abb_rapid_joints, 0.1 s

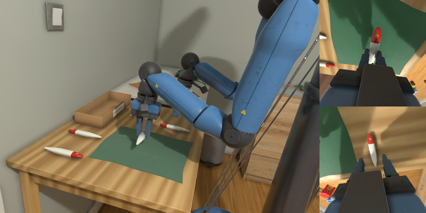R joints -23 -8 126 0 -113 21, 363 -95 856, 9 4 -100, 5 -100 -3, 54. L joints -14 2 112 0 -113 -69, 428 127 836, 3 -1 -100, -99 -11 -3, 23. Torso joints 660. Base. Camera 170 798 1220, 28 -89 -36, -94 -33 11
T_ROB_R: MoveAbsJ [-23.2,-7.7,126.0,0.0,-112.6,20.6], vmax, fine, tool0;
T_ROB_R: g_MoveTo 54.0;
T_ROB_L: MoveAbsJ [-14.4,1.8,112.3,-0.1,-112.6,-69.4], vmax, fine, tool0;
T_ROB_L: g_MoveTo 23.3;
Set_torso [660.4];
Set_base [0.0,0.0,0.0];

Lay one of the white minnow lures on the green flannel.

T_ROB_R: MoveAbsJ [-23.3,-7.7,126.0,-0.1,-112.6,20.6], vmax, fine, tool0;
T_ROB_L: MoveAbsJ [-14.8,2.6,109.5,0.2,-111.6,-71.2], vmax, fine, tool0;
T_ROB_L: g_MoveTo 15.0;
Set_base [-0.1,-0.1,0.0];
